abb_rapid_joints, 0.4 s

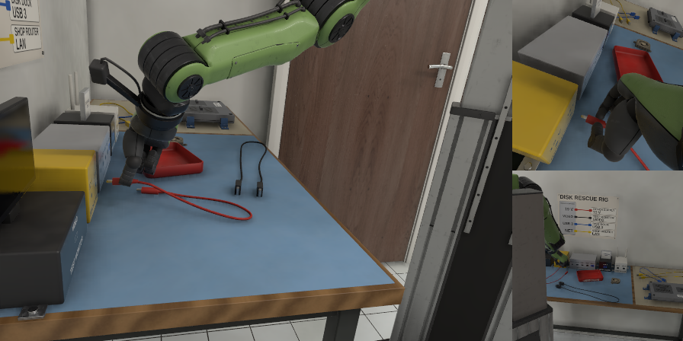R joints 13 33 57 -82 136, 396 -557 32, 28 -14 -95, -76 -63 -13, 0, tips 18 35 106, 18 55 109, 6 45 63, -10 43 56. Torso joints 832. Base. Camera 797 -135 268, -85 -41 -33, -47 88 10
MoveAbsJ [13.1,32.9,56.8,-81.7,135.7], vmax, fine, tool0;
g_MoveTo 0.1;
Set_thumb [17.6,35.0,106.4];
Set_index [18.4,55.5,108.6];
Set_middle [6.3,44.8,62.6];
Set_ring [-10.1,43.2,55.6];
Set_torso [832.4];
Set_base [0.0,0.0,0.0];

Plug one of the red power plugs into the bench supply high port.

MoveAbsJ [13.4,32.9,55.3,-78.9,135.7], vmax, fine, tool0;
g_MoveTo 0.0;
Set_thumb [18.8,43.0,102.4];
Set_index [20.5,46.9,103.6];
Set_middle [6.3,44.7,62.9];
Set_ring [-10.0,42.5,56.2];
